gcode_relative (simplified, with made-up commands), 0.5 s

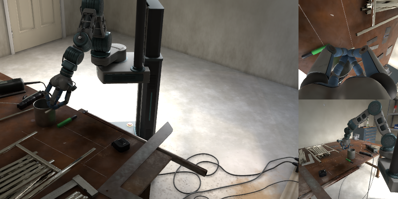R 402 528 152, 42 24 -87, 89 -30 35, 5, tips 0 -14 156, 9 0 154, 0 10 154, -13 0 156. Camera 235 1926 1002, -18 -84 -50, -98 17 7

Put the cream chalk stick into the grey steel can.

G91 G1 X37.4 Y-78.0 Z15.9 A-5.3 B9.9 C3.1 S0.0
